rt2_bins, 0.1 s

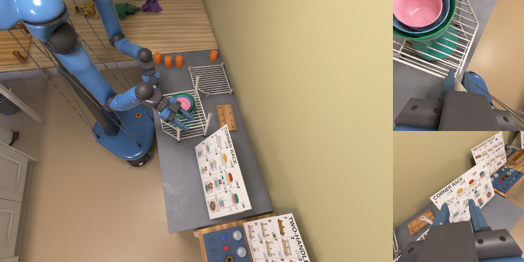R 563 -393 1207, 81 -30 -50, -34 -94 0, 44. L 364 -104 995, 25 -44 -86, -87 -50 0, 19. Base. Camera 570 -815 1997, 4 44 -90, 100 6 7

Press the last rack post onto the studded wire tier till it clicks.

0 128 128 128 128 128 128 136 128 128 128 128 128 128 255 128 128 128
